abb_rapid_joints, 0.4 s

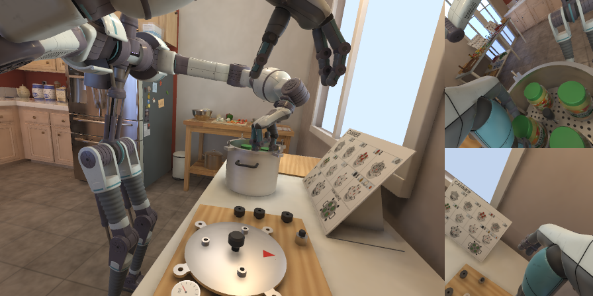R joints 67 64 -34 102 68 -85 20, 688 -436 1267, -1 0 -100, 99 12 -1, 119, tips 21 -14 152, 34 129 154, 9 130 155. L joints 94 16 -98 73 126 -74 -97, 656 -105 1024, 7 -9 -99, 79 61 0, 25, tips 23 -25 154, 23 -87 155, 9 -56 79. Torso joints 561. Base. Camera 646 -895 1213, -18 96 -24, 98 20 8
T_ROB_R: MoveAbsJ [67.3,63.6,-34.0,102.1,68.1,-85.2,20.0], vmax, fine, tool0;
T_ROB_R: g_MoveTo 119.0;
T_ROB_R: Set_thumb [21.4,-13.7,151.9];
T_ROB_R: Set_index [34.0,129.4,153.7];
T_ROB_R: Set_middle [8.9,130.3,154.5];
T_ROB_L: MoveAbsJ [93.6,16.3,-98.1,72.5,126.2,-73.9,-96.8], vmax, fine, tool0;
T_ROB_L: g_MoveTo 25.3;
T_ROB_L: Set_thumb [22.6,-25.5,153.7];
T_ROB_L: Set_index [22.6,-86.6,154.7];
T_ROB_L: Set_middle [8.7,-55.7,78.8];
Set_torso [561.2];
Set_base [0.0,0.0,0.0];

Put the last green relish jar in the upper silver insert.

T_ROB_R: MoveAbsJ [67.4,63.6,-34.0,102.0,68.1,-85.2,20.0], vmax, fine, tool0;
T_ROB_R: Set_thumb [21.2,-13.5,151.9];
T_ROB_R: Set_middle [8.3,130.3,154.5];
T_ROB_L: MoveAbsJ [93.3,16.2,-98.1,72.4,126.0,-73.6,-97.1], vmax, fine, tool0;
T_ROB_L: g_MoveTo 9.7;
T_ROB_L: Set_thumb [23.7,-44.6,150.2];
T_ROB_L: Set_index [25.4,-68.4,150.4];
T_ROB_L: Set_middle [8.7,-55.8,78.9];
Set_base [-0.1,-0.1,0.0];
